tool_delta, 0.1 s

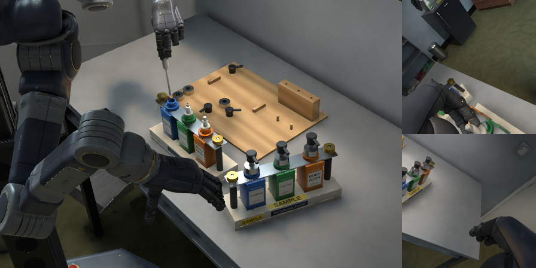R -90 776 763, 0 100 0, 92 0 38, 96, tips 15 -12 123, 21 106 124, 4 106 125, -13 107 122, -28 104 102. L -157 855 1404, 0 100 0, -15 0 99, 3, tips 14 -36 124, 24 -58 125, 6 -52 123, -10 -43 56, -22 -42 51. Base. Camera 1160, -5 63 78, 100 7 0

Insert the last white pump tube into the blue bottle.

R500500500 L498500501505501500497t502495499i499505499m500499500r500500500l500501501 B500500500
